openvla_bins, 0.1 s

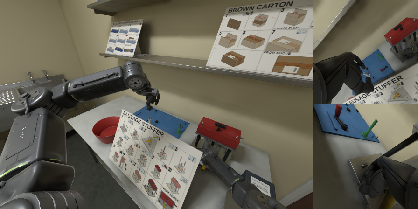R 261 367 735, 0 85 53, 13 -52 84, 5, tips 15 26 90, 15 49 91, 5 37 58, -8 34 52, -18 33 47. L -15 14 507, 0 85 52, -50 45 -74, 15, tips 14 -20 90, 14 -59 91, 6 -37 63, -8 -34 56, -18 -33 50. Base. Head 30 31. Camera 713, 0 -85 -52

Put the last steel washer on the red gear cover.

128 127 128 128 128 128 0 128 128 128 128 128 128 128 128 128 128 128 127 128 128 128 128 128 128 128 128 128 47 128 128 128 128 128 128 128 128 128 128 128 128 128 128 128 128 128 128 128 128
